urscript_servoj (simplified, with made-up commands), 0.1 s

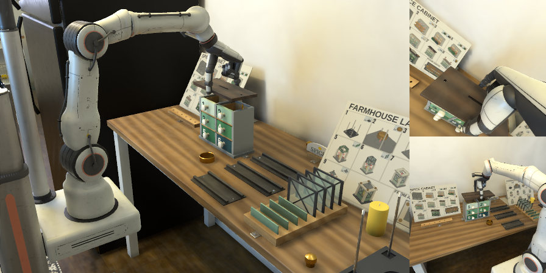R joints -10 3 91 -24 60 -3, 652 101 252, -2 0 -100, 100 -1 -2, 75, tips 22 2 177, 22 132 179, 9 64 89, -14 61 80, -31 59 72. Torso joints 363. Base. Camera -218 -1162 694, 48 78 -39, 85 -53 -2
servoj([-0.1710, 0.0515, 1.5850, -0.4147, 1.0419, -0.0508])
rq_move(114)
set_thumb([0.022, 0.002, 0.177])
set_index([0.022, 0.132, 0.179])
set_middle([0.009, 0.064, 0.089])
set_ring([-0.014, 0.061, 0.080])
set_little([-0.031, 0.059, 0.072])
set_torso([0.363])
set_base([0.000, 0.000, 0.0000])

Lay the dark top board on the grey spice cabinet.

servoj([-0.1821, 0.0804, 1.5804, -0.4258, 0.9978, -0.0052])
rq_move(142)
set_thumb([0.022, 0.028, 0.177])
set_index([0.022, 0.107, 0.181])
set_ring([-0.015, 0.061, 0.080])
set_little([-0.030, 0.059, 0.072])
